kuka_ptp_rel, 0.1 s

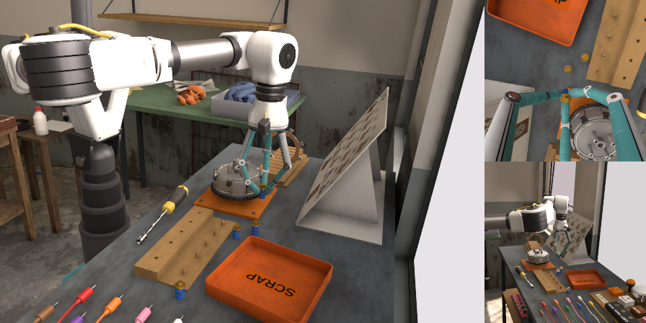R joints 105 35 -92 105 99 -91 -96, 591 -100 97, 0 0 -100, -97 25 0, 11, tips 0 -11 198, 11 6 199, -11 6 199. Torso joints 291. Base. Camera 848 -803 482, -37 84 -40, 91 42 4

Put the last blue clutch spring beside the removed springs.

PTP_REL {A1 -0.94, A2 0.05, A3 -0.38, A4 -1.77, A5 -0.90, A6 0.58, A7 6.59}
GRIP(0.0)
